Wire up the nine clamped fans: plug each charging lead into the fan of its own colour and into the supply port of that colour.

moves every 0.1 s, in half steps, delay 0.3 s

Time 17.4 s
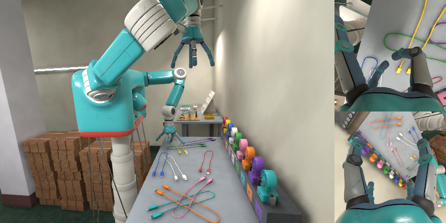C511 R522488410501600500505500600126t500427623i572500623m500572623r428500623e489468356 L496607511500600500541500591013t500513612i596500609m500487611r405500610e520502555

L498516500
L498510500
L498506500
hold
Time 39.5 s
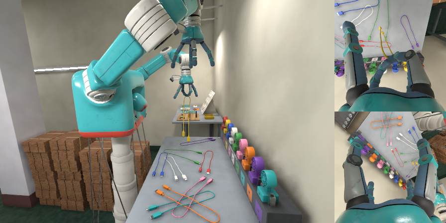C511 R522488410501600500505500600126t500427623i572500623m500572623r428500623e489468356 L525528506500600500452500587000t500503611i585500618m500494611r424500622e501458572

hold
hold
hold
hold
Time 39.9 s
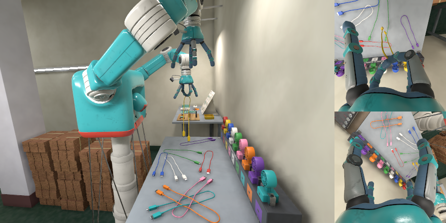C511 R522488410501600500505500600126t500427623i572500623m500572623r428500623e489468356 L525528506500600500452500587000t500503611i585500618m500494611r424500622e501458572

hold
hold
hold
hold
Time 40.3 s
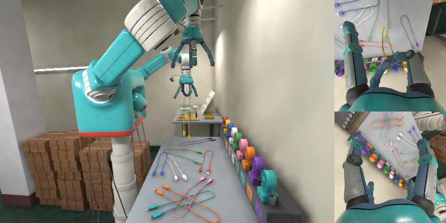C511 R522488410501600500505500600126t500427623i572500623m500572623r428500623e489468356 L525528506500600500452500587000t500503611i585500618m500494611r424500622e501458572

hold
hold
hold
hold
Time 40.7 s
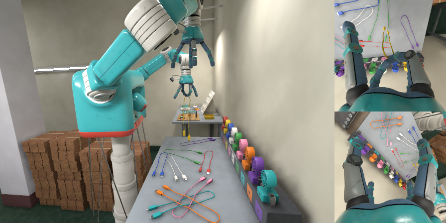C511 R522488410501600500505500600126t500427623i572500623m500572623r428500623e489468356 L525528506500600500452500587000t500503611i585500618m500494611r424500622e501458572

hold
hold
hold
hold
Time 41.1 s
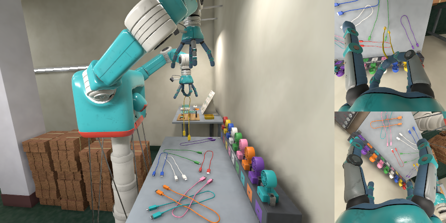C511 R522488410501600500505500600126t500427623i572500623m500572623r428500623e489468356 L525528506500600500452500587000t500503611i585500618m500494611r424500622e501458572

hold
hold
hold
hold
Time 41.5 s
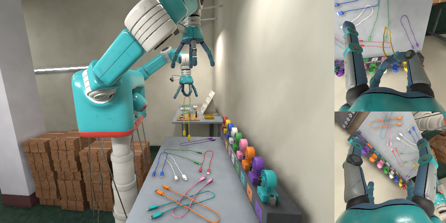C511 R522488410501600500505500600126t500427623i572500623m500572623r428500623e489468356 L525528506500600500452500587000t500503611i585500618m500494611r424500622e501458572

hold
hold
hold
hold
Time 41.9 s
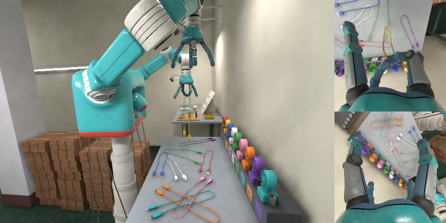C511 R522488410501600500505500600126t500427623i572500623m500572623r428500623e489468356 L525528506500600500452500587000t500503611i585500618m500494611r424500622e501458572

L520508499498510500500
L544518500500520500500
L552524500500530500500
L548528502500538500500
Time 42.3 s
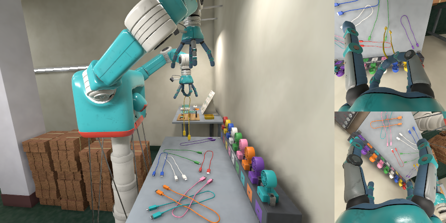C511 R522488410501600500505500600126t500427623i572500623m500572623r428500623e489468356 L526529506500600500452500588000t500503611i585500618m500494611r424500622e501459572

L546538506500544500500e522532491
L547548512500546498500
L539554516500548498500
L525554519500550500500
